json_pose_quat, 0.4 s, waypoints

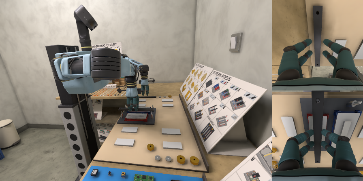R 321 -50 90, -1 0 -100, -1 100 0, 17, tips 19 -16 130, 19 17 131, -19 17 131, -19 -17 131. L 343 333 51, 0 0 -100, -1 -100 0, 29, tips 19 22 131, 19 -23 131, -19 -22 131, -19 22 131. Base. Camera 494 -720 410, -21 93 -29, 98 19 -9
{"right": {"position": [0.321, -0.050, 0.090], "rotation": [0.003, 0.003, -1.000, -0.002], "gripper": 0.017, "thumb": [0.019, -0.016, 0.130], "index": [0.019, 0.017, 0.131], "middle": [-0.019, 0.017, 0.131], "ring": [-0.019, -0.017, 0.131]}, "left": {"position": [0.343, 0.333, 0.051], "rotation": [0.000, -1.000, 0.003, 0.000], "gripper": 0.029, "thumb": [0.019, 0.022, 0.131], "index": [0.019, -0.023, 0.131], "middle": [-0.019, -0.022, 0.131], "ring": [-0.019, 0.022, 0.131]}, "base": [0.000, 0.000, 0.000]}

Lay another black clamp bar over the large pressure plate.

{"right": {"position": [0.321, -0.050, 0.086], "rotation": [0.000, 0.008, -1.000, 0.001], "gripper": 0.002, "thumb": [0.019, -0.009, 0.128], "index": [0.019, 0.005, 0.126], "middle": [-0.019, 0.004, 0.126], "ring": [-0.019, -0.005, 0.126]}, "left": {"position": [0.343, 0.333, 0.040], "middle": [-0.019, -0.023, 0.131], "ring": [-0.019, 0.023, 0.131]}}
